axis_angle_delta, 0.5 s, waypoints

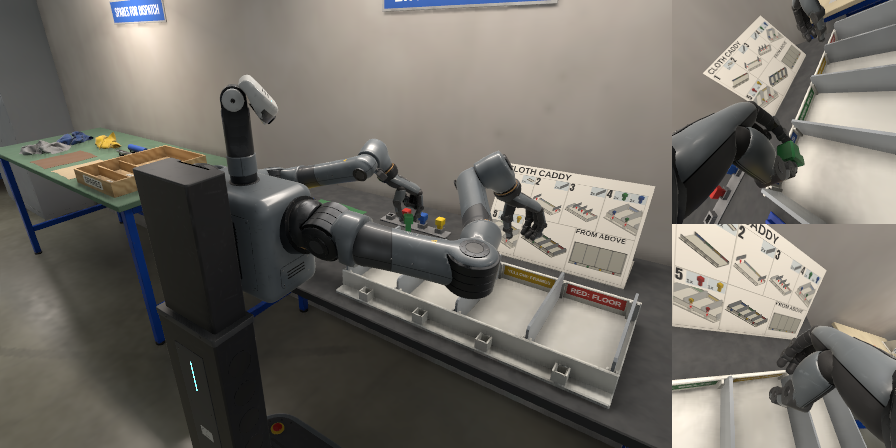R 560 -473 189, 0 0 -100, 77 -63 0, 30, tips 17 23 124, 26 70 125, 6 70 125, -15 70 121. L 523 -163 174, -6 -5 -100, -72 69 1, 12, tips 16 -26 123, 25 -64 125, 6 -45 64, -13 -42 57. Base. Camera -557 -752 728, 70 57 -43, 61 -79 -4

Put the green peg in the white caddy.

right position: 0.0 0.0 0.0; gripper: 3.0; thumb: 0.0 0.0 0.0; index: 0.0 0.0 0.0; middle: 0.0 0.0 0.0; ring: 0.0 0.0 0.0
left position: -7.8 -5.8 -0.2; rotation: -0.01 0.01 -1.00 11.9; gripper: 0.0; thumb: 0.5 -1.8 -0.5; index: -0.1 1.6 -0.5; ring: 0.0 -0.1 -0.1
